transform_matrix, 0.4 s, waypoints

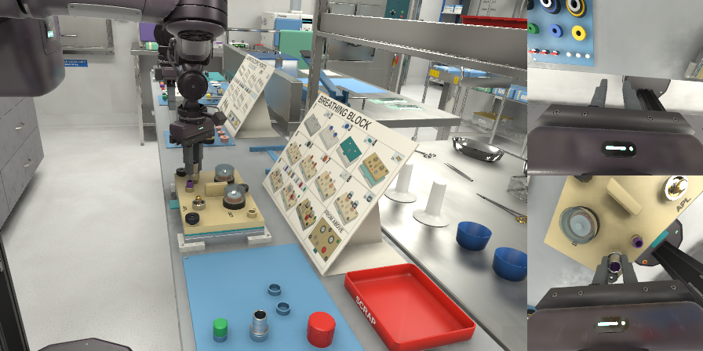R 395 62 942, 0 0 -100, -74 -67 0, 21. L 367 389 1021, 0 0 -100, 0 -100 0, 27. Base. Camera 297 -837 1321, 27 87 -40, 96 -28 6
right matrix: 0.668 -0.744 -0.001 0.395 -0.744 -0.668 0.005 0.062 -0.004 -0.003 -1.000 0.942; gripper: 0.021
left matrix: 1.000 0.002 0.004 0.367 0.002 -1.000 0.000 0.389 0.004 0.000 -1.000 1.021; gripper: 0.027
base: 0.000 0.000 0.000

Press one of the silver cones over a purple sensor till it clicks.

right matrix: 0.346 -0.938 -0.001 0.396 -0.938 -0.346 -0.004 0.062 0.003 0.002 -1.000 0.937; gripper: 0.000
left matrix: 1.000 0.002 0.004 0.368 0.002 -1.000 0.000 0.389 0.004 0.000 -1.000 1.021
